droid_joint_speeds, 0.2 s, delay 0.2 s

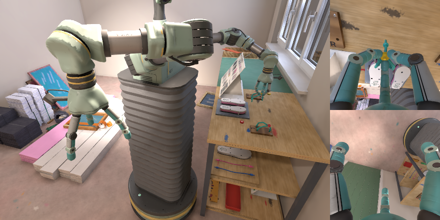R joints 112 22 72 112 31 111 -83, 163 -586 392, 0 0 -100, 0 100 0, 142, tips 0 -82 147, 71 41 147, -71 41 147. L joints 94 55 -122 68 -98 76 -50, 528 491 125, 0 0 -100, 79 -61 0, 13, tips 0 14 146, 12 -7 146, -13 -8 146. Torso joints 434. Base. Camera 524 -843 709, -43 74 -52, 87 48 -3

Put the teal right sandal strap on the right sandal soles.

[0.01, 0.00, -0.01, 0.01, 0.00, 0.00, -0.01, 0.00, 0.000, 0.000, 0.000, 0.000, 0.000, 0.000, 0.000, 0.000, 0.000, 0.16, 0.27, -0.08, 1.11, -0.51, -0.03, 0.97, 1.00, 0.000, 0.000, 0.000, 0.000, 0.000, 0.000, 0.000, 0.000, 0.000, 0.000, 0.000, 0.000, 0.00]
